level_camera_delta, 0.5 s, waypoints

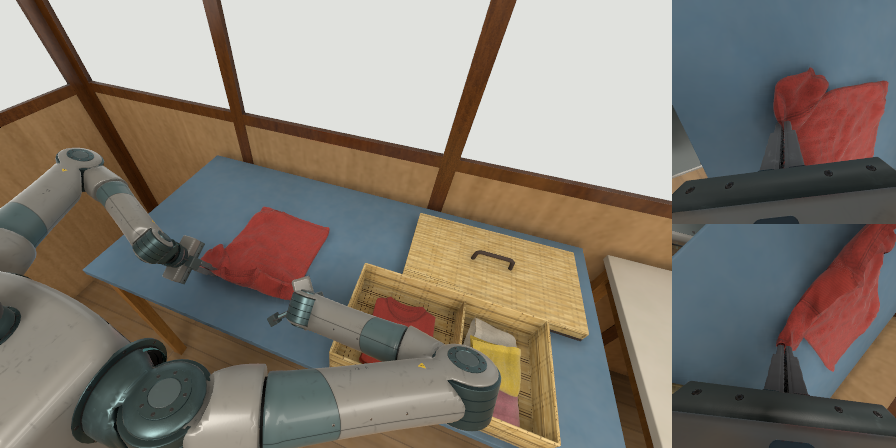R -77 830 485, -4 81 59, -27 -58 77, 3. L -401 839 581, 23 91 34, 33 -40 85, 3. Base. Camera 1658, 1 72 69, 100 -1 0

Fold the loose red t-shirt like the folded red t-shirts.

R500501499500502500515 L499501499501500500502 B500500500
